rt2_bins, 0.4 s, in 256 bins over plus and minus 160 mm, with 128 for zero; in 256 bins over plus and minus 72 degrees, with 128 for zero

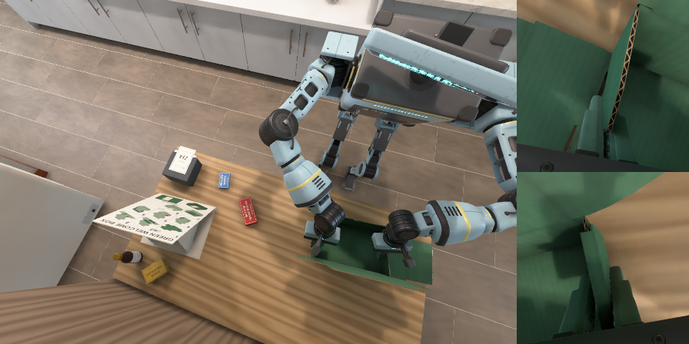R 644 -121 841, 34 4 -94, 9 -100 -1, 16. L 606 113 825, 40 12 -91, 26 -97 -1, 2. Base. Camera 742 -244 1771, -31 -18 -94, -33 94 -7

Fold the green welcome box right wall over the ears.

0 128 128 128 128 128 128 237 128 128 128 128 128 128 255 128 128 128
